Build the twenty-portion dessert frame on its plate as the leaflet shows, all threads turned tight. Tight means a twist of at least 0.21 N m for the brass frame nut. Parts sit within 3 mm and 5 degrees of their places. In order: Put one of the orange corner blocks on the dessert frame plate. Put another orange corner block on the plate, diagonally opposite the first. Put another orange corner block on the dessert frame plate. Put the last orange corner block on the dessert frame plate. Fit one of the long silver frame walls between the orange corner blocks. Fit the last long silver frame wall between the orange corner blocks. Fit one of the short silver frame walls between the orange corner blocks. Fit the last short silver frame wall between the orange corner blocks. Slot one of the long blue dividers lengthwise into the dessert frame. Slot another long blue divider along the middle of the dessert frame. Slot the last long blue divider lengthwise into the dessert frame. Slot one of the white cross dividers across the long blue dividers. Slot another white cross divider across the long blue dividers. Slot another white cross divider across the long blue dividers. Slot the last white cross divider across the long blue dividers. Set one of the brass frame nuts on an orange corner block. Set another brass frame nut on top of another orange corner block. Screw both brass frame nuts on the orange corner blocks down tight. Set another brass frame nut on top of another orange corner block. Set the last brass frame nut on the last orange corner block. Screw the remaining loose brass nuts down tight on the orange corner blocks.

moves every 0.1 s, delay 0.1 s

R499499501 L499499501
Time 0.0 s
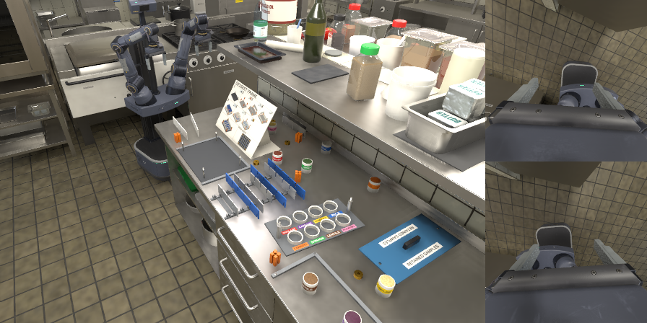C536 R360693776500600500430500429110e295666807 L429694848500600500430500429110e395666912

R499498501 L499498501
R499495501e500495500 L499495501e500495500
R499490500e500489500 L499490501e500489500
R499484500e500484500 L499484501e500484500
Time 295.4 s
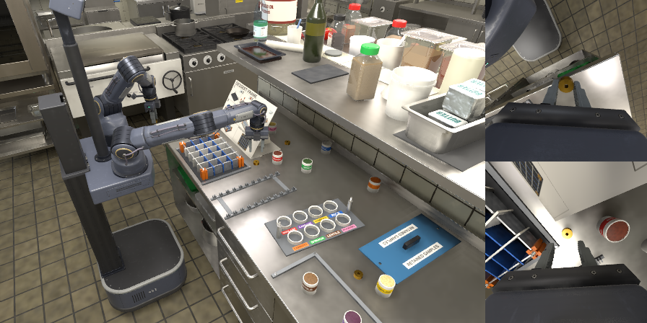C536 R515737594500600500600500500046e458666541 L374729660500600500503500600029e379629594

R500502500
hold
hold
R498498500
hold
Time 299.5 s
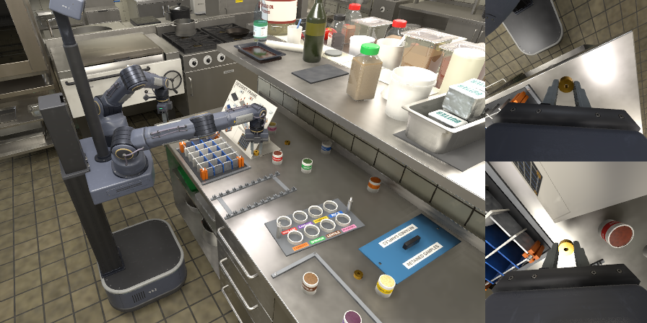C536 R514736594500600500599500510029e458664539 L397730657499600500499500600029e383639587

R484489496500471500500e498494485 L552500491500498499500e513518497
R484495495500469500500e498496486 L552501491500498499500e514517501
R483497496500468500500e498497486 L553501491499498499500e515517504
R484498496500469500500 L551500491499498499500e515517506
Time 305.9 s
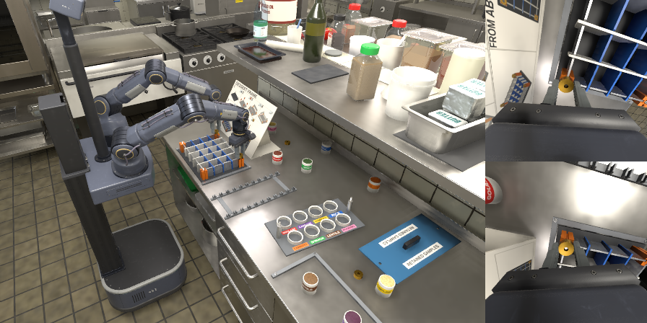C536 R495739587500600500418500443029e449644535 L461739646500600500412500453029e398640621

R499499501500557500500 L499500500500557500500
R499499501500557500500 L499500500500557500500
R499499501500555499510e497494510 L499501499499554500510e499497517
R499499501500535499500 L499501500499534500509
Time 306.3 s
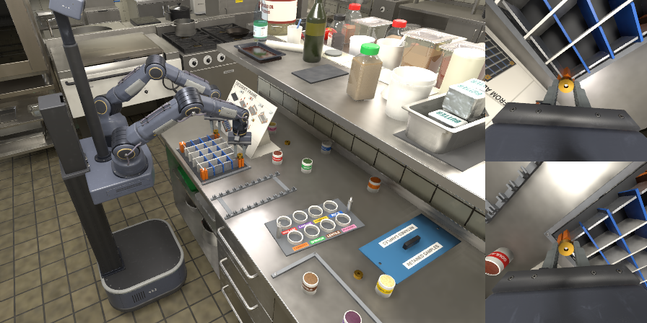C536 R495739587500600499403500524029e447640540 L461739646500600500407500536029e397638628

R499499501500510500500 L499501500500510500500
R499499501500479500500 L498501500500480500500
R499499501500454500500 L498501500500454500500
R499499500500444500500 L499499500500443500500e502506482
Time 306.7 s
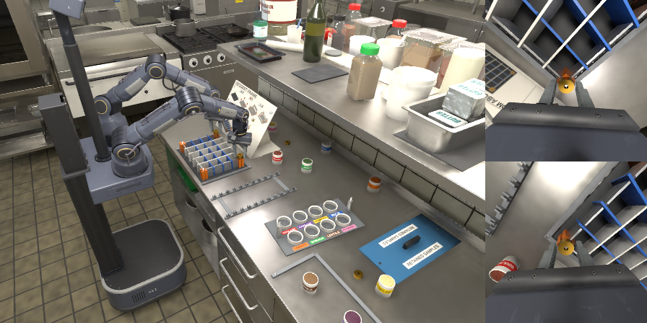C536 R495739588500600499400500501039e447641539 L461739647500600500401499514038e397639626

R499499500500442500500 L499498499500442499500
R499499500500441500500e507512488 L499499500500442499500e504508482
R499499500500441500500 L498499501499441500500
R499500500500443500500 L499499500499442500500e504510484
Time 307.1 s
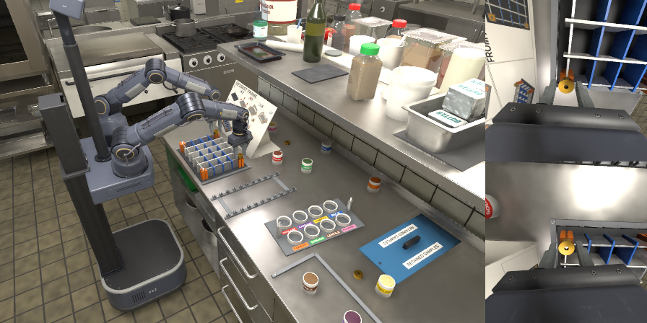C536 R495739588500600500436500423039e449645534 L461739646500600500427500432038e398641618

R498499501500443500500 L499499500500443500500
R498499500500443500500e505512492 L499499500500443500500
R499499500500441500500 L499499501500442500500
R499499500500443500500 L498500500500443500500e504512486
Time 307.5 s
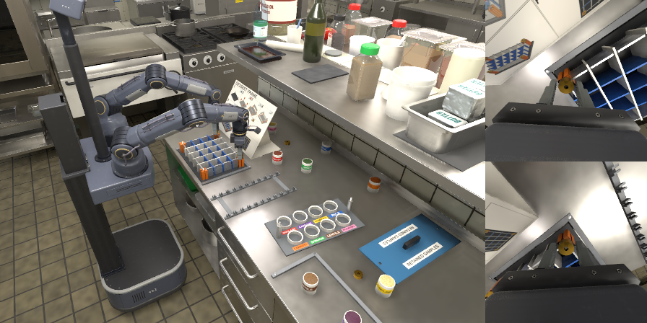C536 R495739588500600500517500401039e451650530 L461739646500600500504500400038e399646612

R498499501500442500500 L498500500500442500500
R498500500500443500500e505513493 L498500500500443500500e504513488
R499499500499441499500 L499499501500441499500
R499499500500442499500 L499499500500442499500e503513489
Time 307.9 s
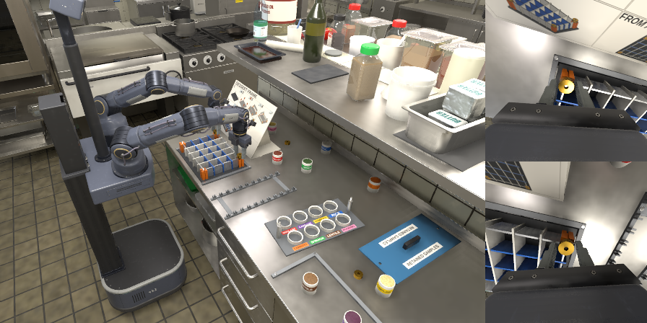C536 R495739587500600500587500450039e453654527 L461739646500600500580500440038e400650606

R498499501500442500500 L498500501499442500500
R499500500500442500500e505513495 L499500500499443500500e503513492
R499499501500442500500 L499499500500443500500
R499499500500443499500 L499499500500443500500e503513492
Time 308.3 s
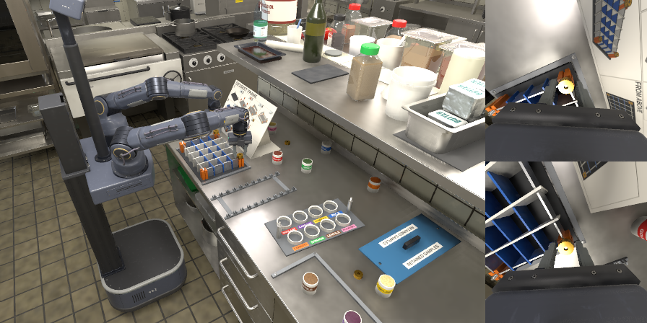C536 R495739588500600500593500536039e454658524 L461739646500600500597500523038e401655601

R499499500499442499500 L499499501500442499500
R498499501499442500500e503512497 L498500500500441499500
R498499501500443500500 L498500500500442500500
R499499500500441500500 L499499500499442500500e503513496
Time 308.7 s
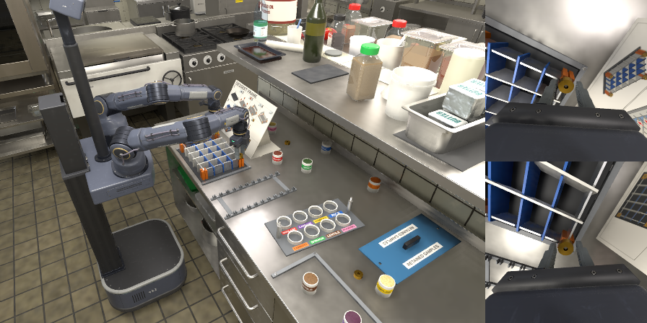C536 R495739588500600500533500595039e455662523 L461739646500600500544500590038e402660598

R499499500500446500486 L499498501500447499487
R499499500500465500500 L498500501500465500500
R499499500500485500500 L499500500500485500500
L499499501500496500500
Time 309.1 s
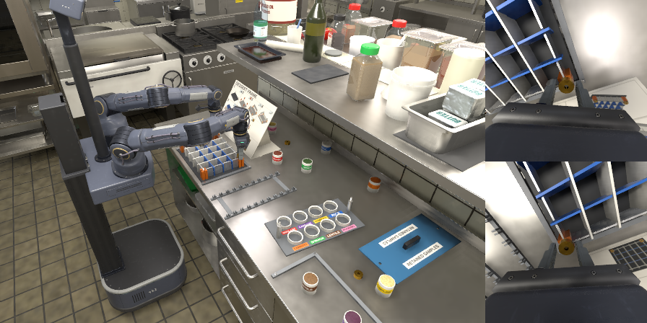C536 R495739588500600500479500598039e455664522 L461739646500600500492500600034e402663597

hold
hold
R498499500
L498499500500500500495
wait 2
R498499500500524500500e501501501 L498499500500525500500e500499502
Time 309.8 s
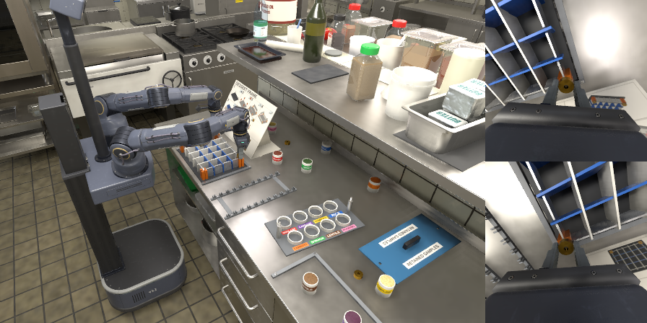C536 R495739588500600500479500598029e455664522 L461739646500600500491500600029e402663597

R498499500500548500500 L498499500500549500500
R498499500500557500500e499494504 L498499500500557500500
R498499500500557500500 L498499500500557500500
R498499501500559500500e499493505 L498499501500559500500e500492508
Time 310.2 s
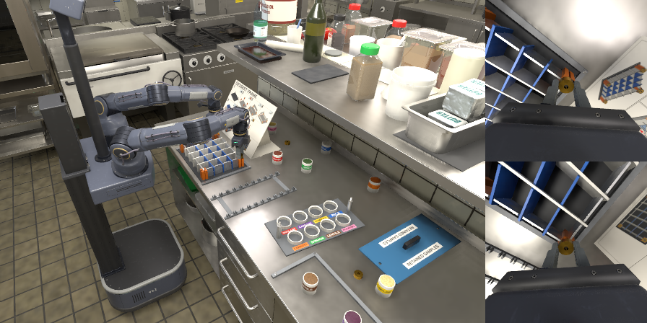C536 R495739588500600500554500584029e455661523 L461739646500600500565500576029e402659599

R498499501500558500500 L498499501500558500500
R499499501500559500500 L499499501500559500500
R499499501500559500500e499493506 L499499501500558500500e500491510
R499499501500558500500 L499499501500558500500
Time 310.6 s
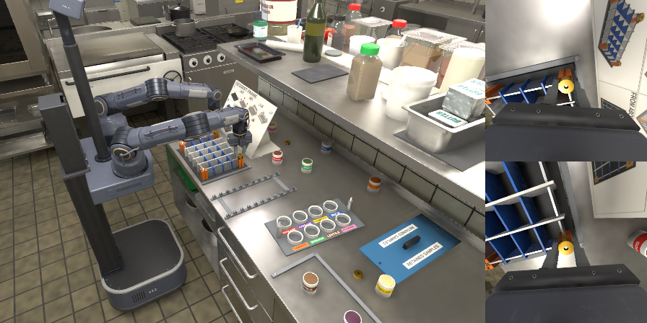C536 R495739587500600500599500510029e454657525 L461739646500600500600500498029e401654602

R499499501500557500500 L499499501500557500500e499491510
R499499501500558500500 L499499501500558500500
R499499501500558500500e498493507 L499499501500558500500
R500499501500558500500 L499499501500558500500
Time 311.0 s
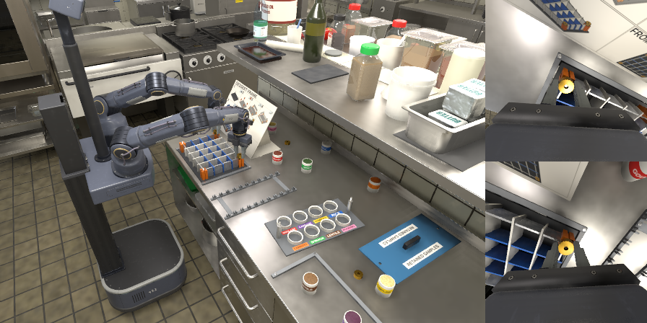C536 R495739587500600500572500431029e452653528 L461739646500600500563500422029e400649607

R500499501500558500500 L499499500500558500500e498492512
R500499501500559499500 L499499500500559500500
R500499501500559499500e497492508 L499499500500559500500
R500499501500558499500 L499499500500558499500
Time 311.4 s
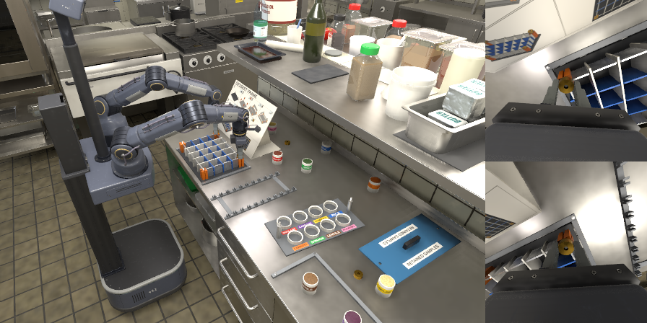C536 R495740588500600500493500400029e451649531 L461739646500600500480500402029e399645613

R500499500500558499500 L499499500500558499500e498492514
R500499500500558499500 L499499500500558500500
R500499500500558499500e497493509 L499499500500558500500
R500499500500559499500 L499499500500559500500
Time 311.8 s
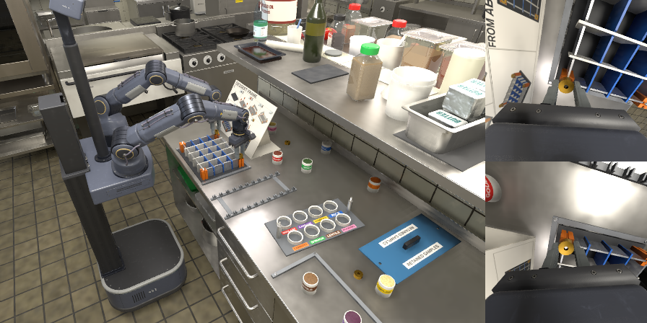C536 R495740588500600500419500442029e449645535 L461739646500600500412500453029e398641620

R500499500500558499500 L499499500500558500500e498495517
R500499500500558499500 L499499500500558500500
R499499500500553499510 L499499500500553500510
R499499500500536499509 L499499500499536500509
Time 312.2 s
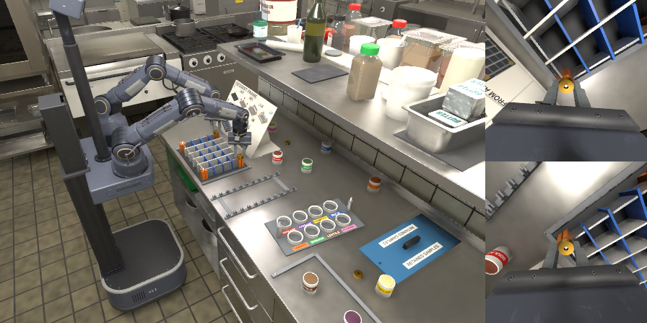C536 R495740588500600500403500522029e447641540 L461739646500600501406500535029e397639628

R499499500500512500500 L498499500499511500500
R499498500500480500500e504506494 L498499500500480500500e502503490
R499498500500454499500 L498499499500455500500
R499499499500443499500 L499499499500443500500
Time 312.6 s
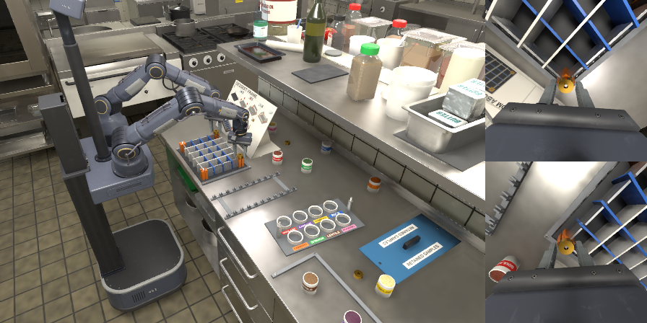C536 R495739588500600500400500501038e447642538 L461739646500600500401500515038e397639625

R498499500500442500500e506511490 L499499501500441499500e504508482
R498499501499443500500 L499499501500443499500
R499500500499441500500 L498499500500441500500
R499499500500442500500e507512490 L499499500500442500500e505511484
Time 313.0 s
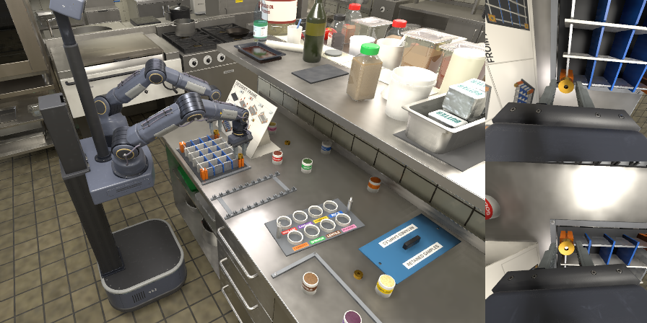C536 R495739588500600500435500424038e449645534 L461739646500600500426500433038e398642618

R499499500500442500500 L499500500500442500500
R498499500500443500500 L499500500499443500500e504512485
R498499501500442500500 L499499501499442500500
R499499500499441500500e506513493 L498499501500442500500
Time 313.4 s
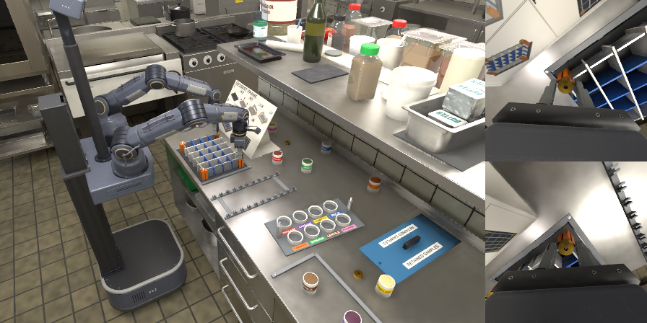C536 R495739588500600500517500401038e451649530 L461739646500600500504500400038e399646611

R499499500499442500500 L498499500500442500500
R498500500500442500500 L498500500500441500500e503513487
R499499501500442500500 L499500501500442500500
R499499501500443500500e504512495 L499499500500443499500e503513490
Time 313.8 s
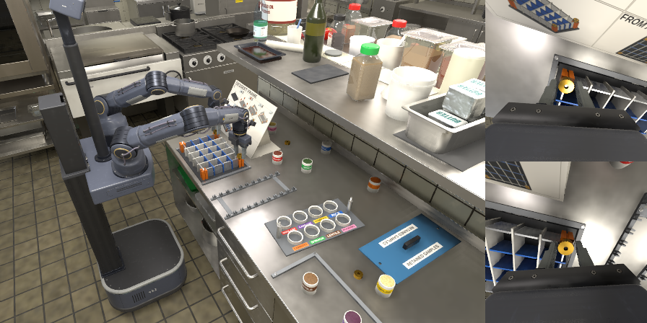C536 R495739587500600500587500451038e453654527 L461739646500600500581501441038e401651605

R498499501500443500500 L499499501500443499500
R498499500500442500500 L498500500499443500500e503513491
R499499500500442500500e504512495 L499499500499443500500
R499500500500442499500 L499499500500442500500
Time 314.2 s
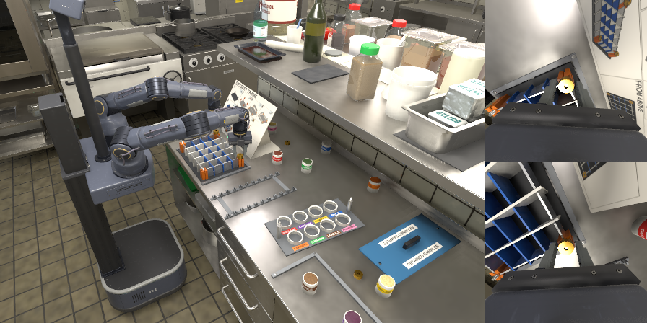C536 R495739588500600500593500536038e454659524 L461739646500600500597500523038e401656601

R499499500500443499500 L499499501500442500500
R498499501500442500500e503511497 L498499501500442499500e502512494
R499499501500443500500 L498500501500443499500
R499499500500443500500e503511497 L499500500500442500500
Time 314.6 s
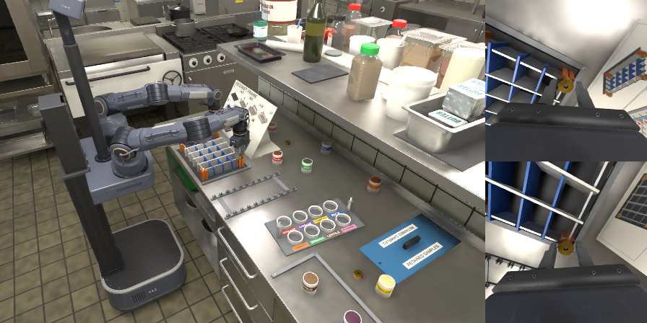C536 R495739588500600500532500595038e455662523 L461739646500600500544500590038e402660598

R498499500500446499487 L499499500500446500487
R499500500500464499500 L499500500500465500500e502509497
R499499501500486500500 L499499500500486500500
hold
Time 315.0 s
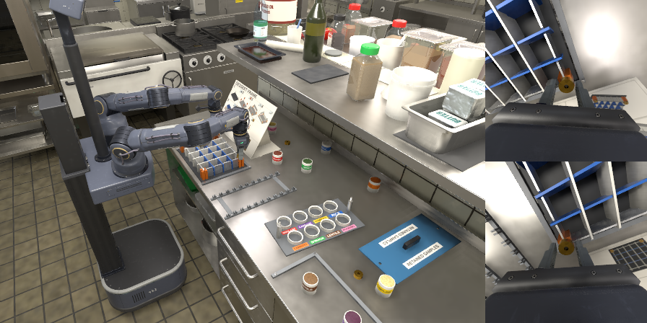C536 R495739588500600500479500598029e456664522 L461739646500600500491500600029e402663596

hold
R498499500500500500500 L498499500500500499500
R498499500500500500495 L498499500500500499495
hold
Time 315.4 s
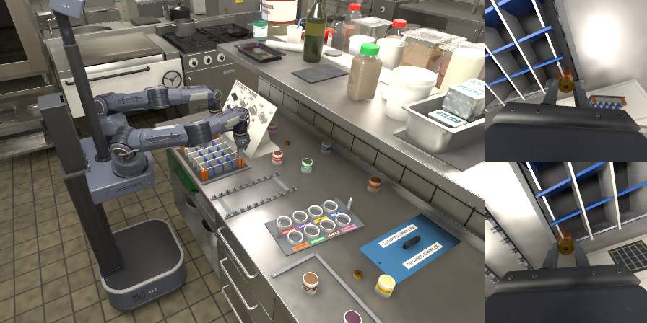C536 R495739588500600500479500598029e456664522 L461739646500600500491500600029e402663596

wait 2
R498499500500524500500e500500502 L498499500500524500500
R498499500500548500500 L498499500500549500500
R498499500500556500500e500494506 L498499500500557500500
R498499501500557500500 L498499501500558500500e500492507
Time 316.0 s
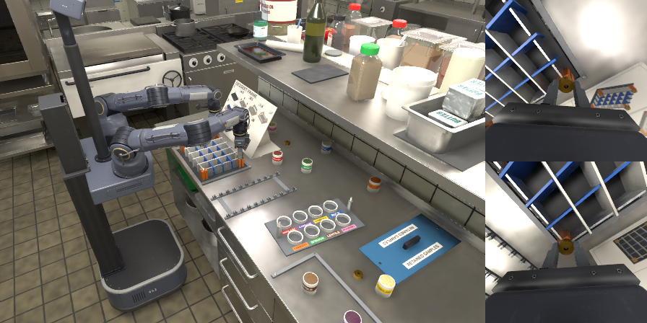C536 R495739588500600500524500597029e455662522 L461739646500600500537500593029e402660598

R499499501500559500500 L498499501500558500500
R499499501500558500500e499493506 L498499501501558500500
R499499501500557500500 L498499501501557500500
R499499501500558500500 L499499501500558500500e500492509
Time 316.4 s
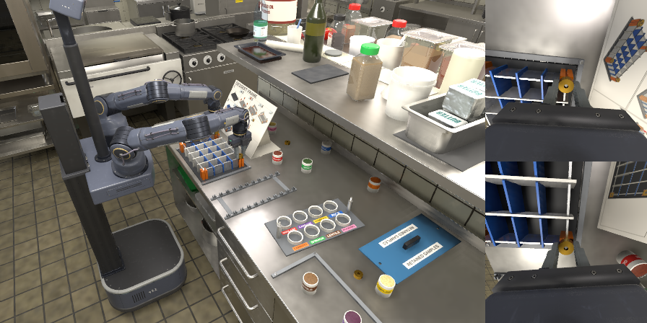C536 R495740587500600500590500543029e454658524 L461739646500600500595500531029e401655601

R499499501500559500500 L499499501500558500500
R499499501500558500500e498493506 L499500501500558500500
R499499501500558500500 L499500501500559500500
R499499501500558500500 L499500501501558500500
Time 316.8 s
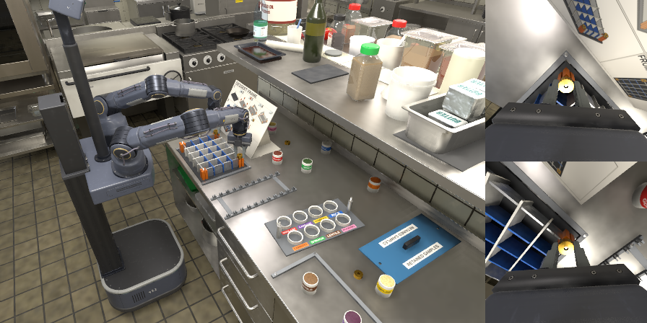C536 R495740587500600500591500458029e453654527 L461739646500600500584500446029e400651606

R499499501500558500500e498492507 L499500501501558500500e499492511
R500499501500558500500 L499500501500557500500
R500499501500558499500e497493507 L499500501500558500500e499492513
R500499501500559499500 L499500500500559500500
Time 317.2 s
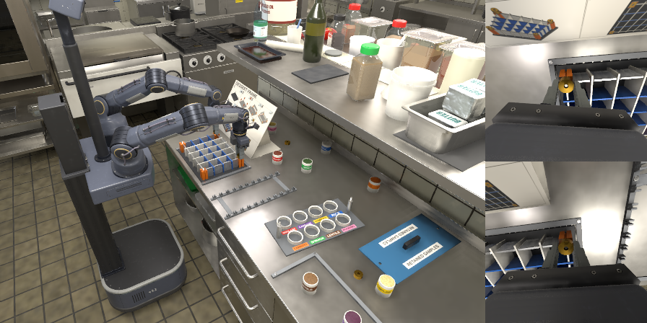C536 R495740588500600500525500403029e452650530 L461739646500600500513500401029e400646611

R500499501500557499500 L499500500500557500500
R500499501500558499500 L499500500500558500500e498493515
R500499501501558499500 L499500500500558500500
R500499500501559499500e497493508 L499500500500559500500
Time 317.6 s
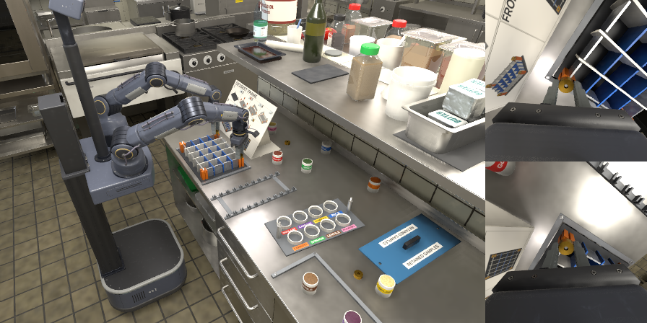C536 R495740588500600500441500419029e449646534 L461739646500600500432500427029e398642618

R500499500500557499500 L499500500500557500500
R500499500500559500500 L499500500500558500500e498495517
R499499500500558500500 L499500500499558500500
R499499500500554499510 L499500500499555500510e498497517
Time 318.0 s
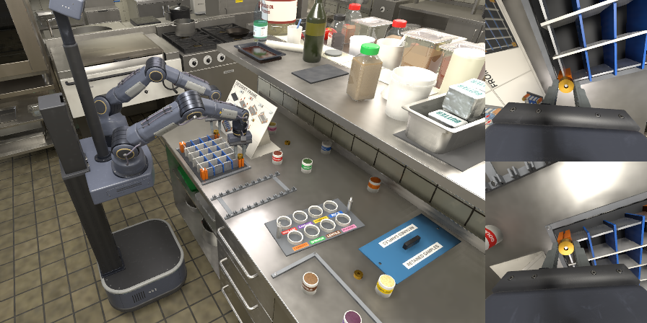C536 R495740588500600500400500493029e447642539 L461739646500600501400500505029e397639626

R499499500500536499509 L498500500500536500509
R499498500500511500500 L498500500500510500500
R499498500500479500500e504505495 L499499500499479499500
R499498500500454500500 L499499500500455499500
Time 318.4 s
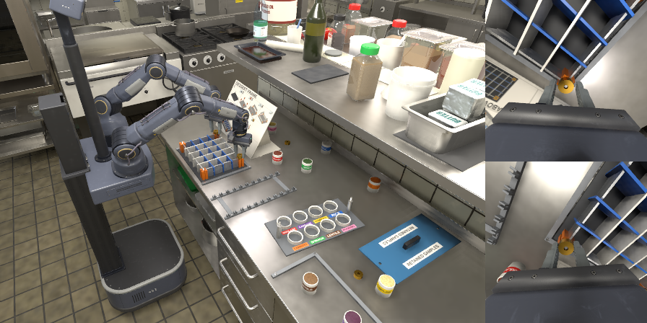C536 R495740588500600500404500530038e447641539 L461740646500600500409500541038e397639627

R499499500500444499500 L499499499500444500500
R499500500500443499500e506511490 L499499500500442500500e504509482
R498500500499442500500 L499499501500442500500
R498499500499442500500 L499499500499442500500e504510482
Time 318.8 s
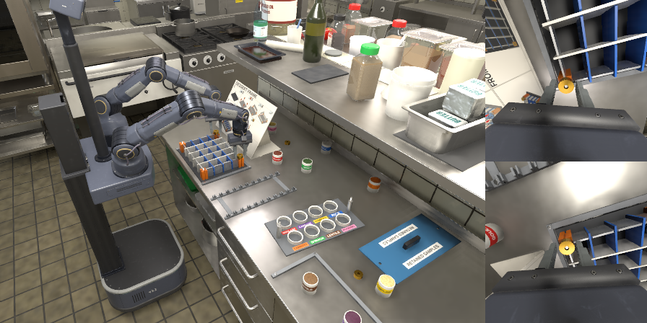C536 R495740588500600500414500449038e449645535 L461740646500600500408500460038e398641619

R498498501500442500500e506512490 L498499500499442500500
R498500500500443500500 L498499500500443500500
R499500500500443500500 L499500501500443500500
R499499501499441500500e506513493 L499500501500441500500
